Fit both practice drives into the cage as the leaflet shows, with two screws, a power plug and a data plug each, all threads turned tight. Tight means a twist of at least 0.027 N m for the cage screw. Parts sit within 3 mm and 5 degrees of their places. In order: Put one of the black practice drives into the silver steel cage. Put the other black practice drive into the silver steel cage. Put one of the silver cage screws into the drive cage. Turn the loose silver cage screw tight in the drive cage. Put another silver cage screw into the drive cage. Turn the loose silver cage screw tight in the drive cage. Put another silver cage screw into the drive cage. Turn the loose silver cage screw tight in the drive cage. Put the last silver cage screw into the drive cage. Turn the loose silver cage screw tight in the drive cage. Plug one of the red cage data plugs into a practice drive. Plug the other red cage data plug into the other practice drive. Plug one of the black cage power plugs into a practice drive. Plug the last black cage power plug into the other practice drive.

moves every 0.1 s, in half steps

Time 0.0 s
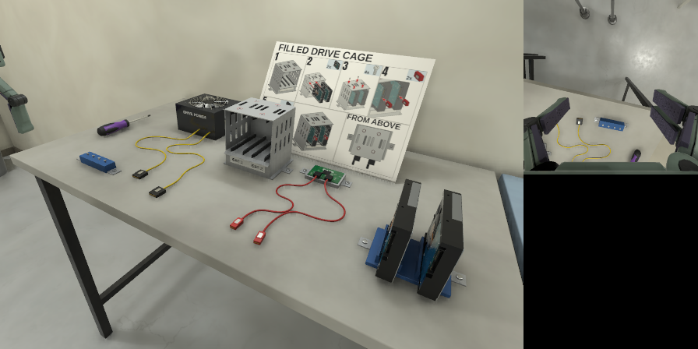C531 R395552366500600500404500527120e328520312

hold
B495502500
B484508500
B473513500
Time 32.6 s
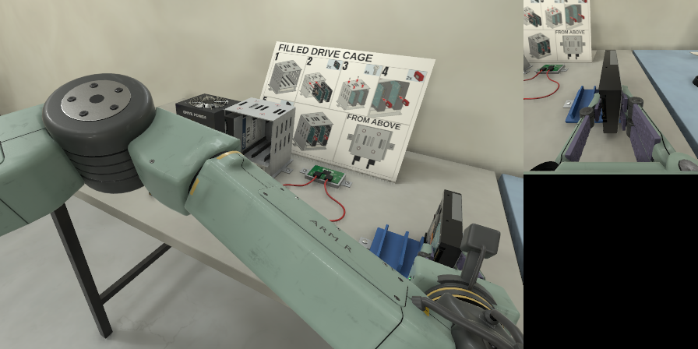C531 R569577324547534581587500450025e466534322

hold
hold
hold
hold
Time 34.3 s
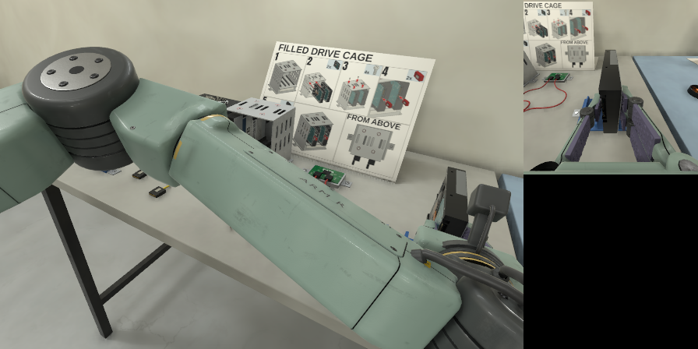C531 R565566325547535581587500450025e463528323

R426488526
R407486533503498499500e430466553
R396486539e421464552
R394488547e411466554
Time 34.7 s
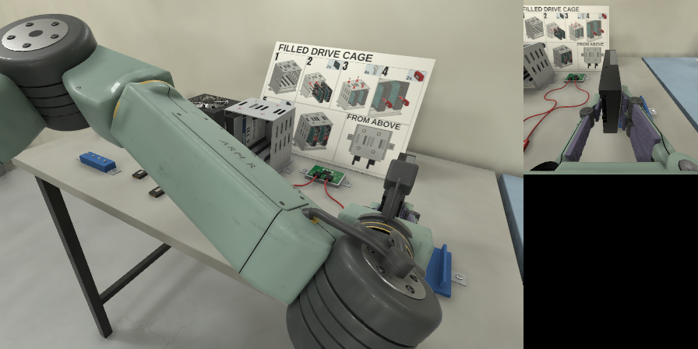C531 R546564331547534581587500450025e450522334

R393490553e402470553
R397490555e402474545
R398492558e395482542
R394492560500498500500e386510549
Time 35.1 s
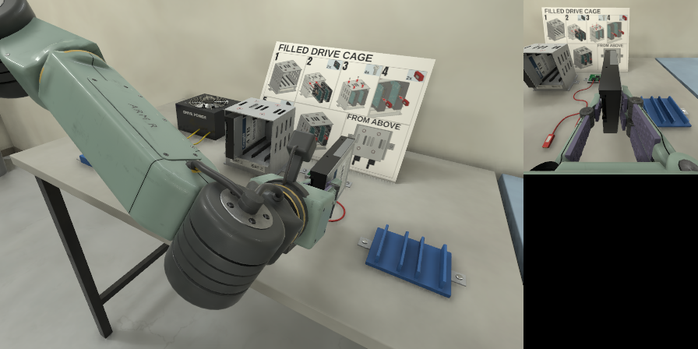C531 R524562343547534581587500450025e428517344

R397492560e382518545
R396492561e375506532
R397492560e371500518
R397492560e365526517
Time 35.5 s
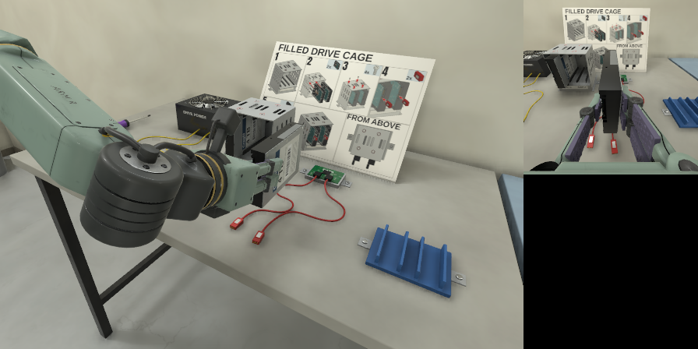C531 R503561355547535581587500450025e403519351

R399492559e365534508
R412492552
R421492543
R445494529502500501500
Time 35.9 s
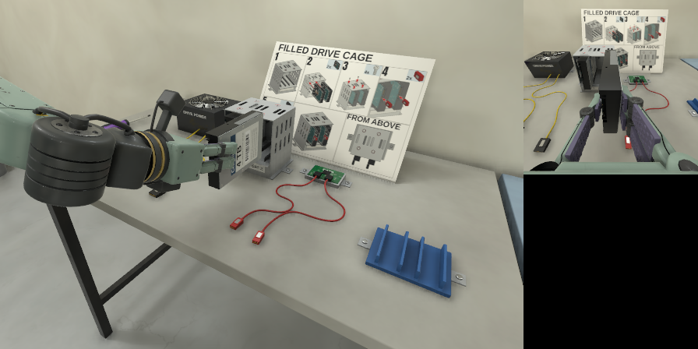C531 R485560365546535581587500450025e377524351

R468496517
R486498508
hold
hold
hold
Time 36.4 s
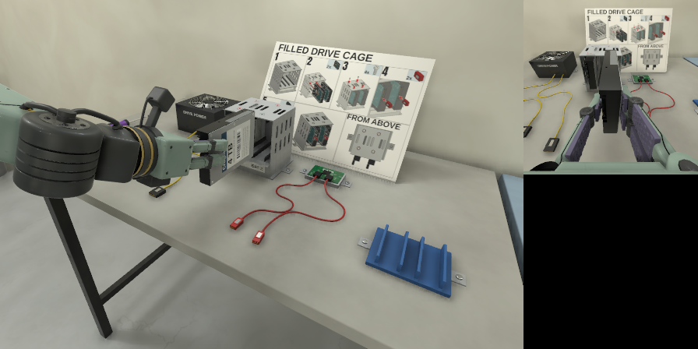C531 R483560367546536581587501450025e371525349

hold
R503508504
R506520510
R509532516503498499500
R512532520
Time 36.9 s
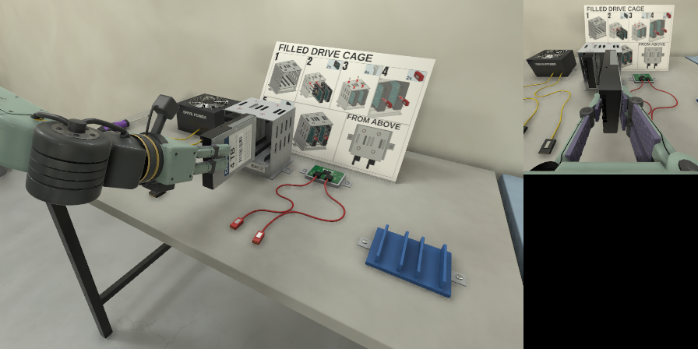C531 R484564369546535582587501451025e372527350

R515526522e516512509
R516512525e509504505
R516502529e508500502
R517498532
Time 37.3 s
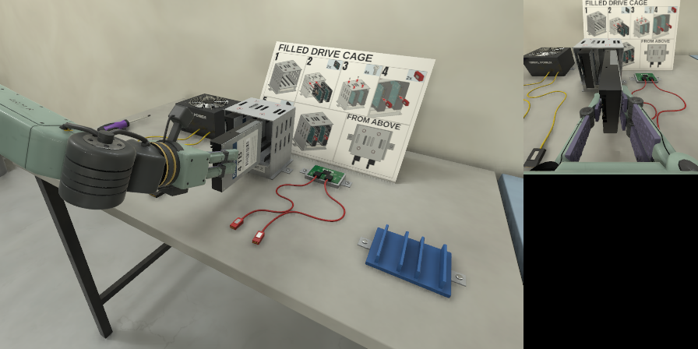C531 R487568374545535582587501451025e375529352

R520496538
R526496544
R530498553
R533498557
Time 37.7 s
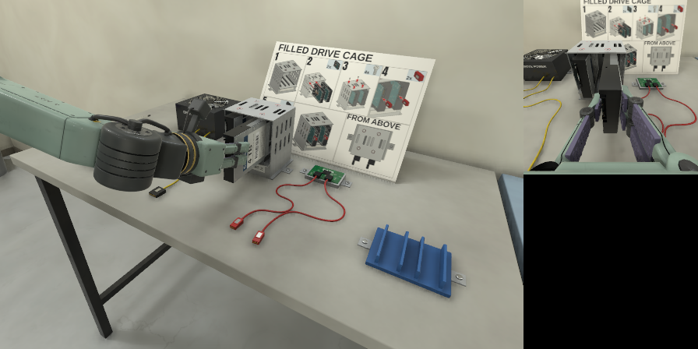C531 R493568384545535582587501452025e378530353

R532498559e518502505
R531496556e520500504
R529496550
R523496540
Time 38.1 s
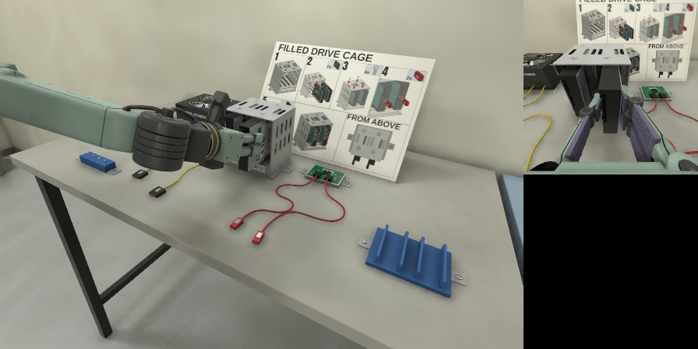C531 R499568396545536582587501451025e382532354

R518496530
R514496524
R511496517
R507496513
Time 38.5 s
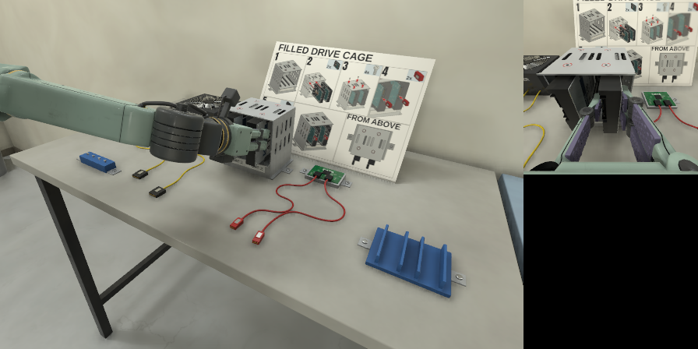C531 R502568401545535582587501451025e385533355

R503496506
hold
hold
R503498504500500500510
hold
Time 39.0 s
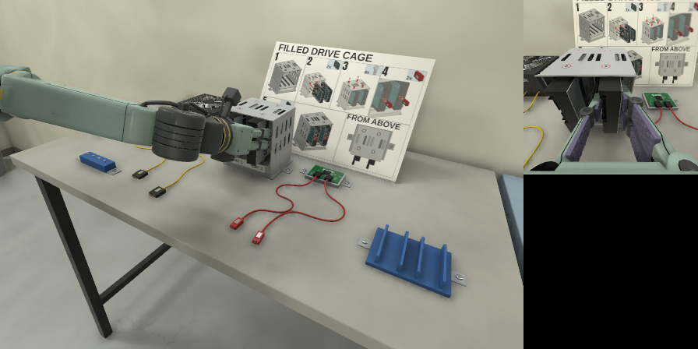C531 R503568402545536582587501451026e385533355

hold
R498504499
hold
hold
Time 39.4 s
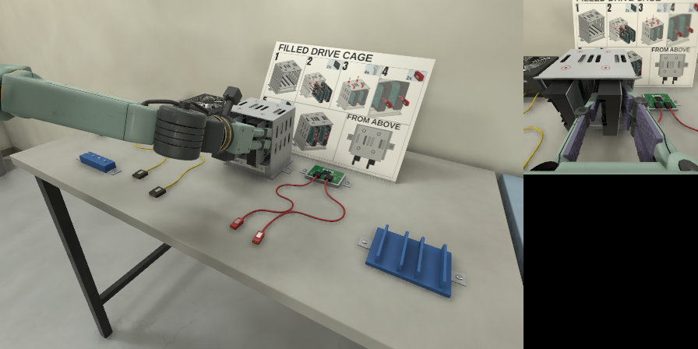C531 R503568402545535582587501451035e385533355

hold
R494496490
R486490476
R473480458e475476491
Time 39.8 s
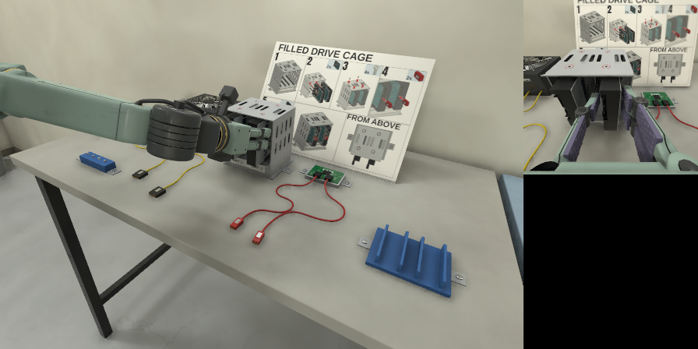C531 R501566399545535582587501451035e384533354

R460476448498502504500e460466485
R429474454492508511500e425454470
R399478472487516520500e385454453
R377480483481520526500e361476442
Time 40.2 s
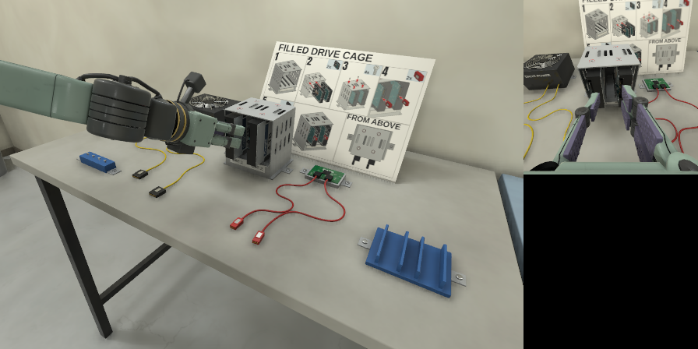C531 R484561391547544576583506445035e369524348

R373482487480522528500e367486431
R369482490479522530500e372506430
R370480488479522530500e390504426
R368482487477524529500e405498420
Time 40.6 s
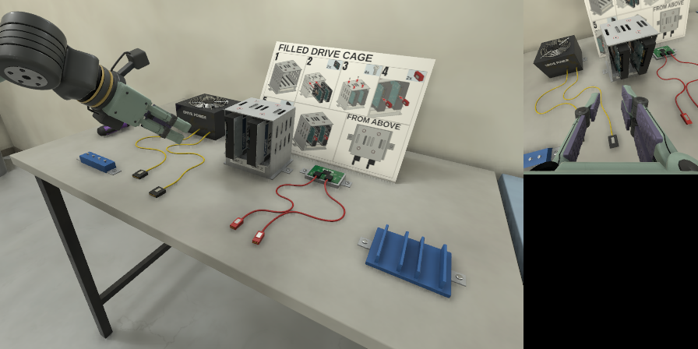C531 R458558388547564561571513431035e343524334

R372484489477524529500e422496425
R369492490479522530500e435508435
R372502489479522530500
R372514489479522530500
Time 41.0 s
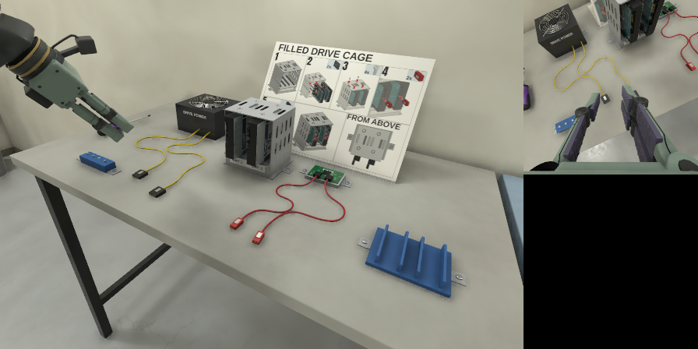C531 R431557385540581543556515419035e328525320

R369524490476524530500
R374536488477522529500
R374542488479522530500
R370548488478522531500
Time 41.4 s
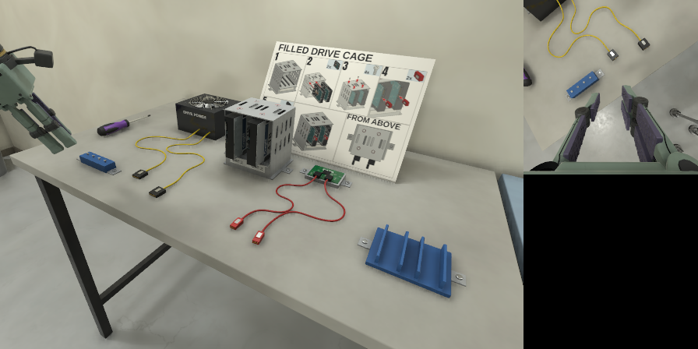C531 R404564383528593525539513409035e321529312

R374548488478522531500
R376548489479522530500
R374546488479522530500e491488475
R385542489480520528500e494484478
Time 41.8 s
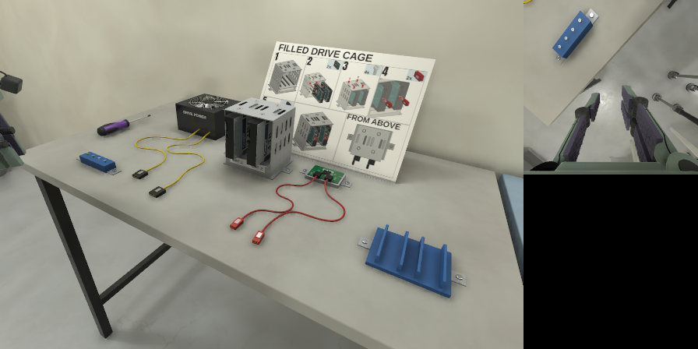C531 R379574380511599508522505403035e318530306

R398536490482518524500e495488484
R430526494489512517500
R456516497493508512500
R479508500
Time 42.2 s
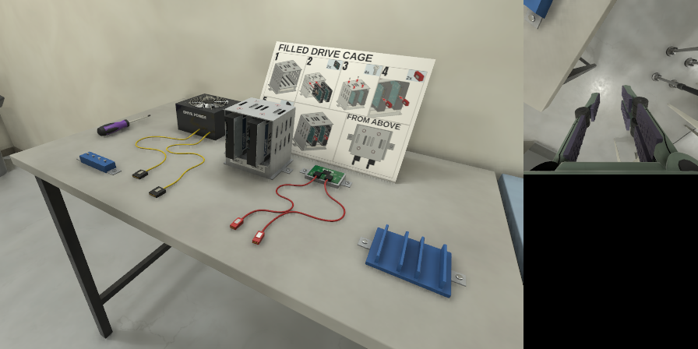C531 R366578379500600500514500401035e317529303

R493502501
hold
hold
B504498498
B514493492
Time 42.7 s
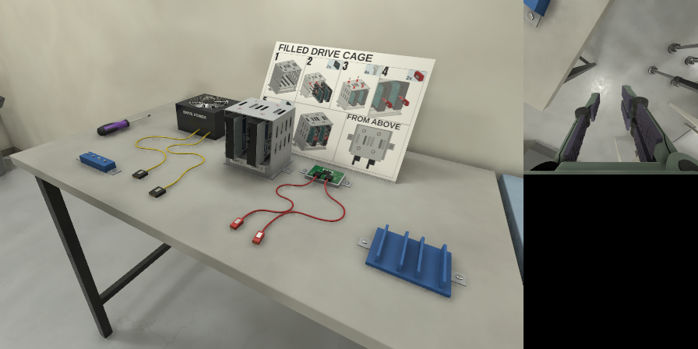C531 R367578380500600500514500401035e318528304

B528486483
B540479476
B548474471
B552472469
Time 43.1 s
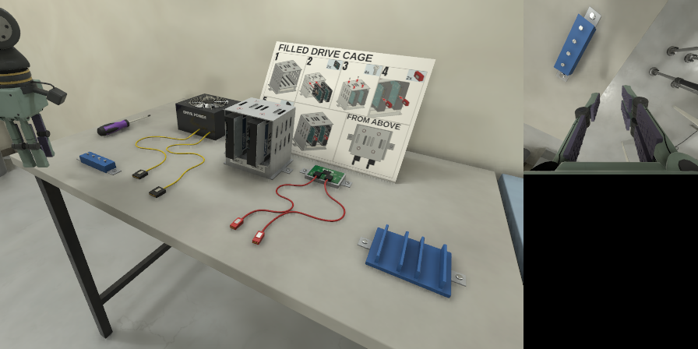C531 R392579394500600500507500400035e335528319

B548474471
B540479476
B527486484
B512494493
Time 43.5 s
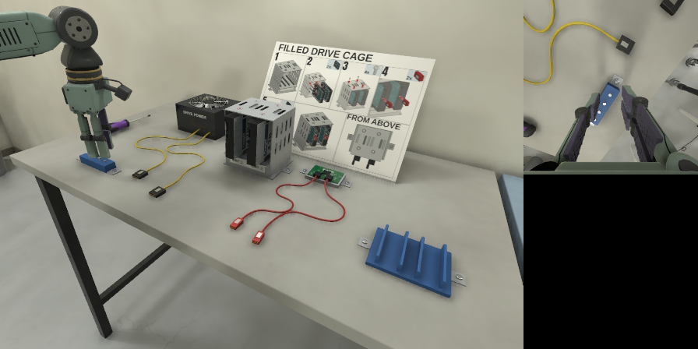C531 R416579406499600500500500400035e356528337

hold
R496498498
hold
hold
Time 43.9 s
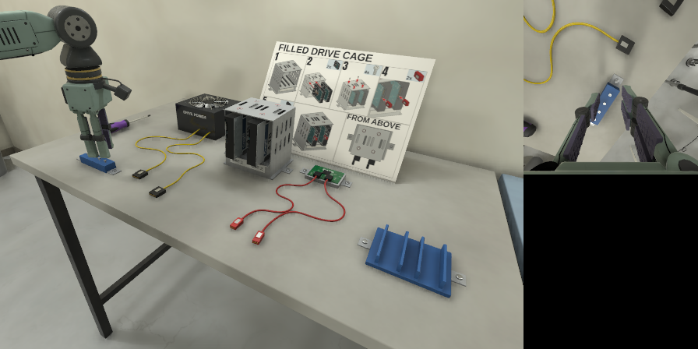C531 R415579405500600500501500400035e356528337

hold
hold
R500504500500500500477
R502510501
R502516501500498500500
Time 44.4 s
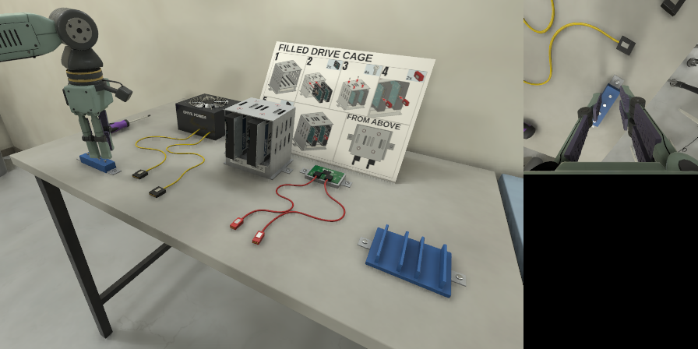C531 R415580405500600500501500400026e356529337

R504522502
R502524501500498500500
R502524501
R500518500
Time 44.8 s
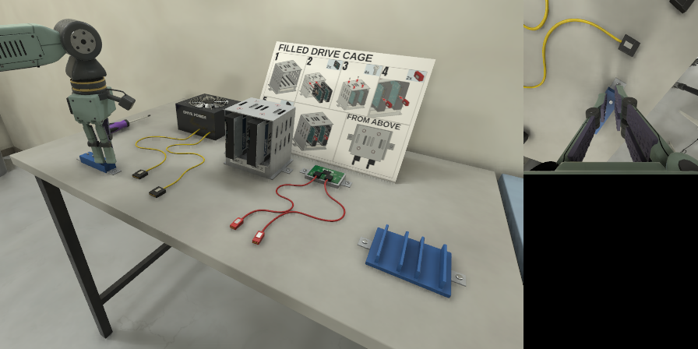C531 R415585406500600500502500400012e356531338

R500512500
R500506500
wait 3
R500504500
hold
hold
R497506501
hold
hold
R497506501500500500494
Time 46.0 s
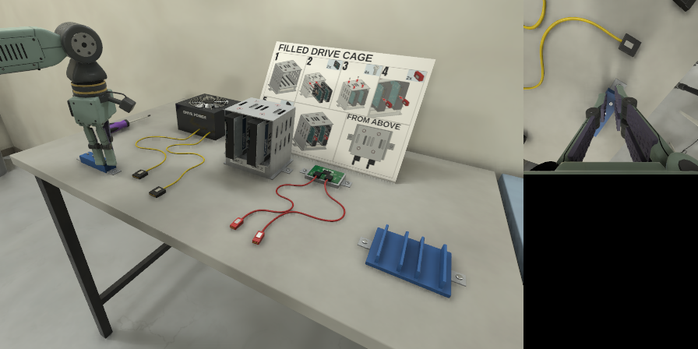C531 R415586406500600500502500400012e356532338

hold
hold
R497504501
R497500501
R497492501
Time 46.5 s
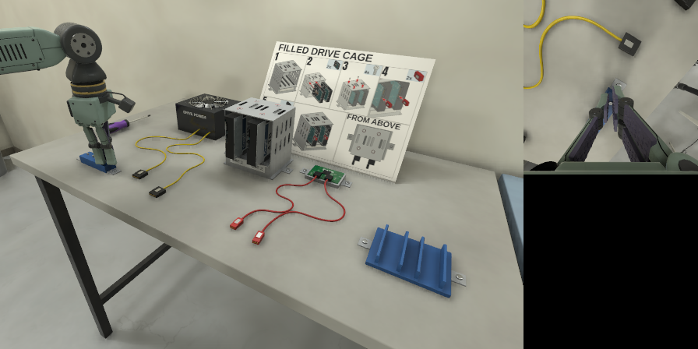C531 R415586406500600500502500400005e356532337

R499484502
R499478502
R500484500
hold
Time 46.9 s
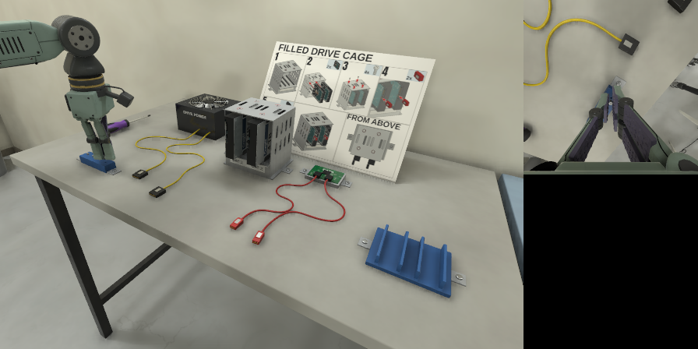C531 R415582406500600500502500400005e356530337

hold
hold
R500476500500478500500
R504452500500452500500
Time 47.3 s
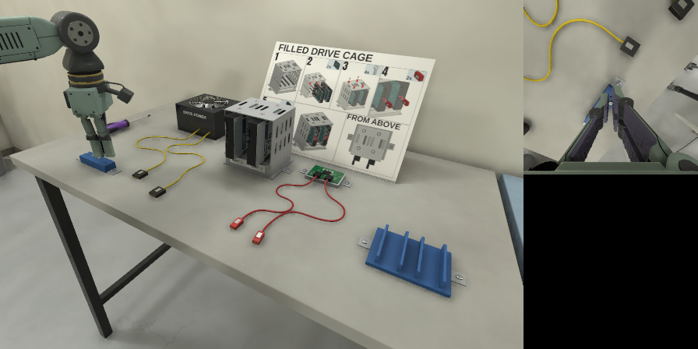C531 R415579406500600500512500401005e356529337

R525436505500428500500
R548434508500412500500
R573438513500402500500e549450536
R588444514500398500500e556464547
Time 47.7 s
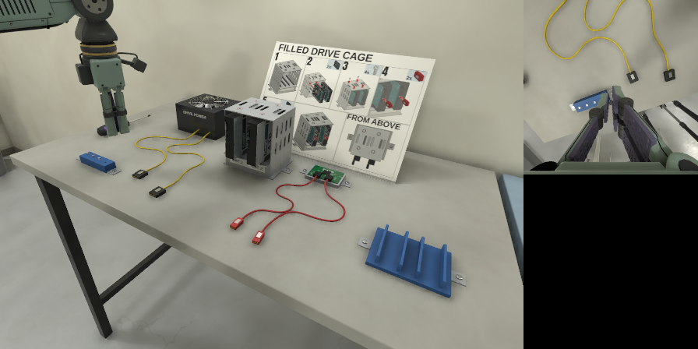C531 R426566407500600500568500427005e364518341

R592452516500400500500e558478552
R593450517500398500500e565474552
R592452516500400500500e564486554
R594452515500400500500e571478546
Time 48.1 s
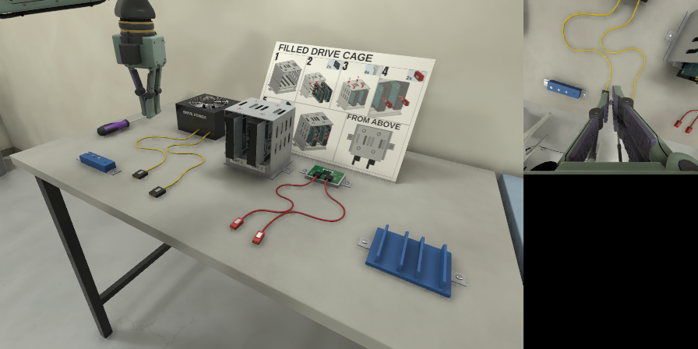C531 R445556411500600500599500490005e377513352

R595456518501398498500e574486548
R596458521502398501500e580482542
R595466527500398500500e584494546
R594474533500398500500e591490538
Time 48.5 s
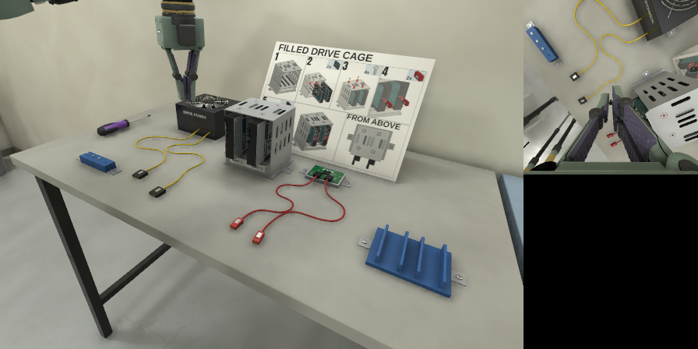C531 R465548416500600499581501558005e394510361

R590486540500400500500e595488531
R592492544502400501500e601486524
R592496548503402499500
R593500551503402499500
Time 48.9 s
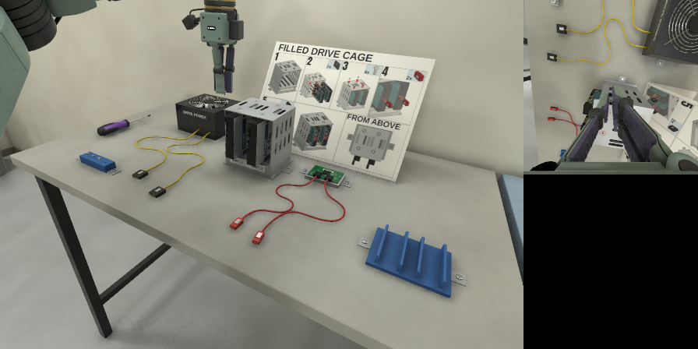C531 R484546425500600499523501597005e415508367

R592502553502400501500
R588504548502404501500
R562512536504432500500
R536520522504460500500
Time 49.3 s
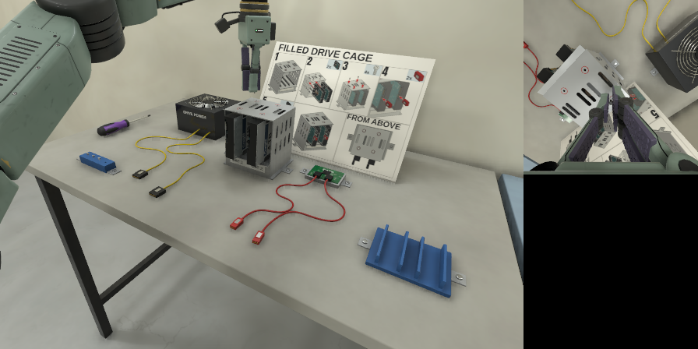C531 R500548433500600499467501594005e440511370

R512524511503484499500
R503522504
R499514502
hold
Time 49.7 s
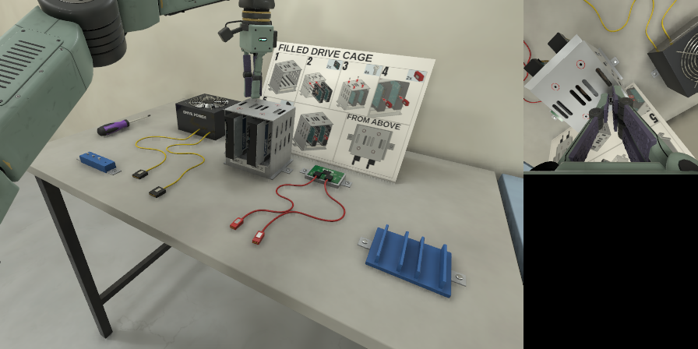C531 R500551434500600500462500593005e440512371

hold
hold
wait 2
R498502499
R497506501
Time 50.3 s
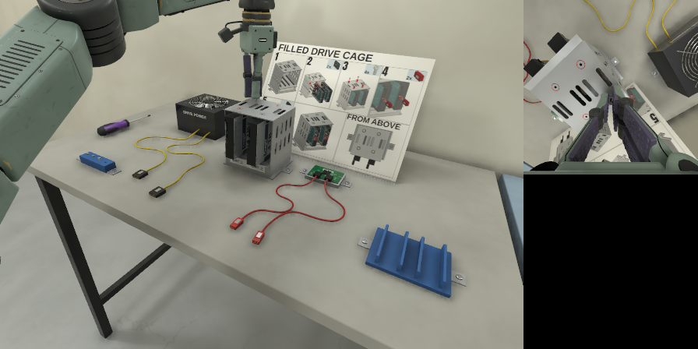C531 R500552434500600500463500593005e440512371

R497504501
hold
hold
R500500500
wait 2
R500502500
hold
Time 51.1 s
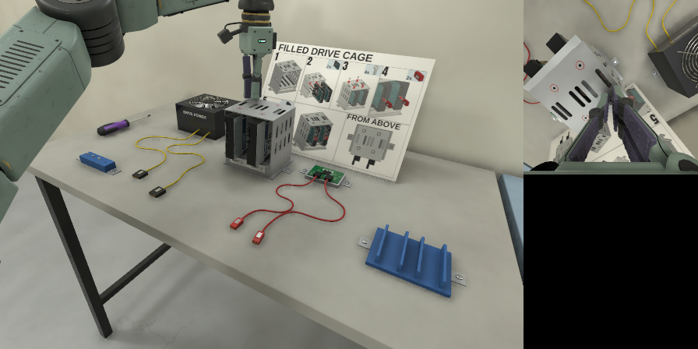C531 R500552434500600500463500593005e439513371

R500504500
R500504500
R500506500
R500506500
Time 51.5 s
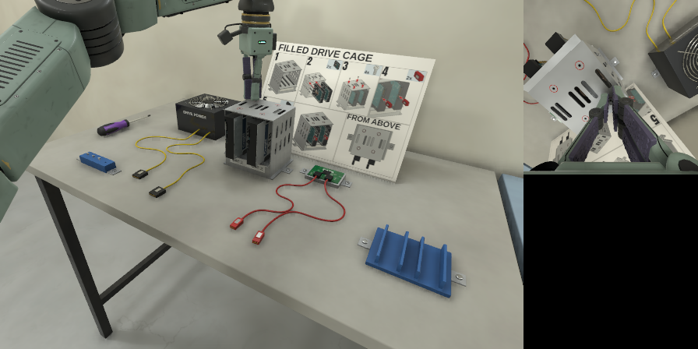C531 R500552434500600500463500593005e439513371

hold
hold
hold
hold
R500502500
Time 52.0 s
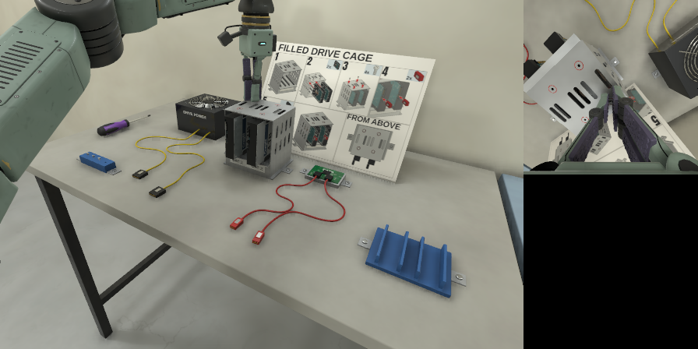C531 R500553434500600500463500593005e439513371

hold
R500504500
R500504500
R500504500
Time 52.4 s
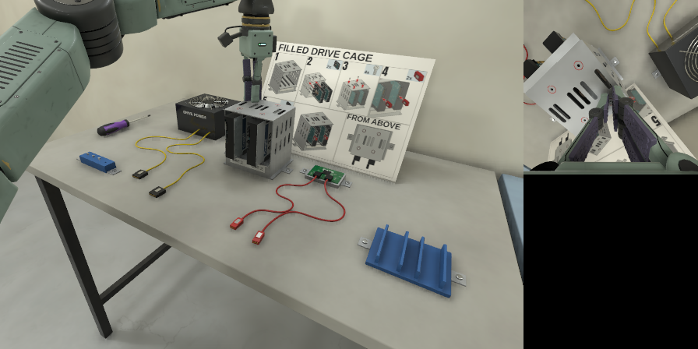C531 R500554434500600500463500593005e439513371

R500504500500504500500
R499504502500530500500
R498504504500560500500
R499504506500590500500
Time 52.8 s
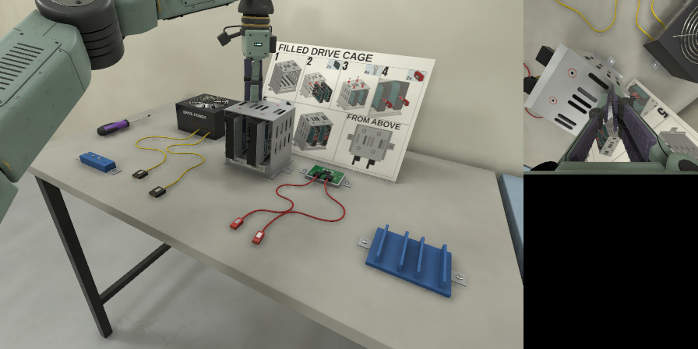C531 R500554434500600500490500599005e439514371

R501504507500610500500
R502504508500622500500
R503504506500620500500
R506504506500622500500
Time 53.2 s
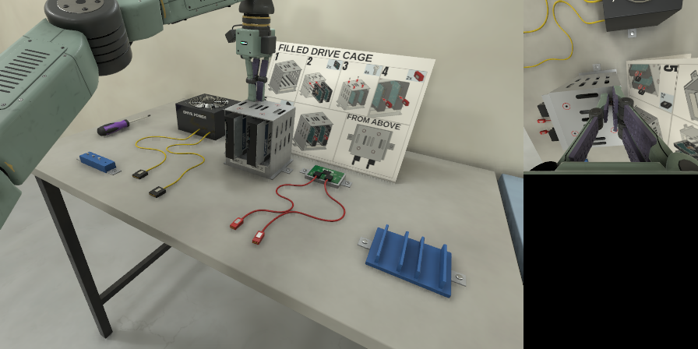C531 R501554436500600500567500574005e441516372

R507504504500622500500
R507504504500622500500
R506504501500620500500
R507504499500622500500
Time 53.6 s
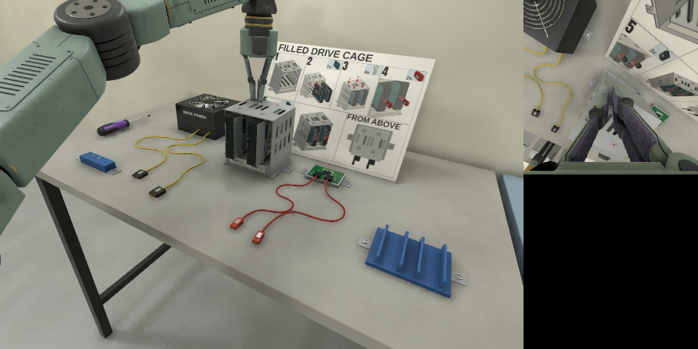C531 R502554437500600500600500497005e443518373

R508504498500622500500
R506504497500622500500
R505504496500622500500
R503504495500620500500
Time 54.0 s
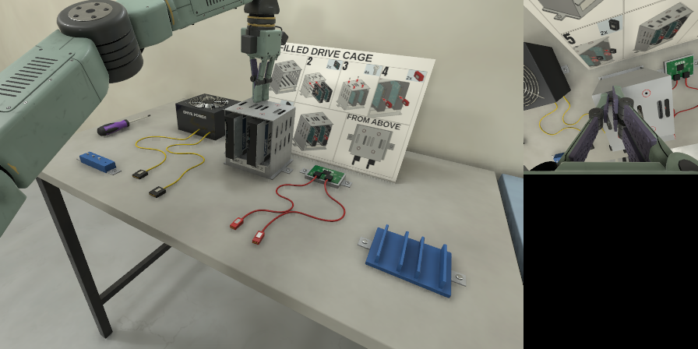C531 R503554436500600500562500422005e444519373

R504504493500620500500
R502506492499622502500
R499506493499622502500
R498504492497622501500
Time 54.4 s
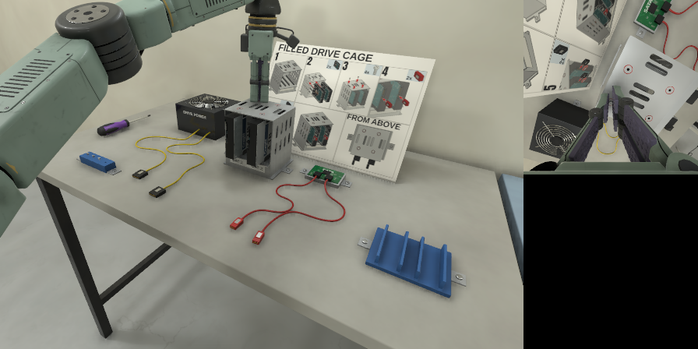C531 R504554434500600500481500402005e443520373

R497504494498622499500
R494504494500620500500
R494504494500620500500
R493504496499620502500
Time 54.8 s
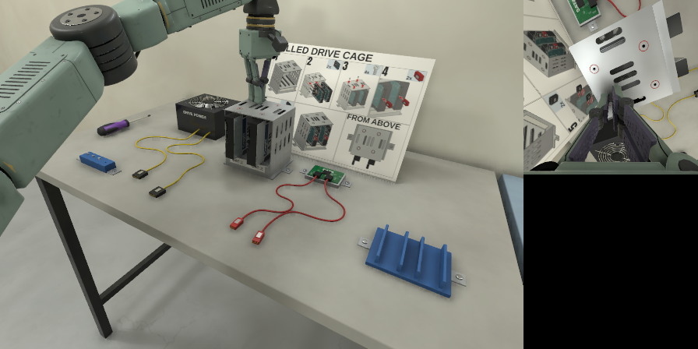C531 R503554433500600500413500450005e440521374

R492504498499620502500
R491504500500622500500
R493504501500620500500
R494504503500604500500
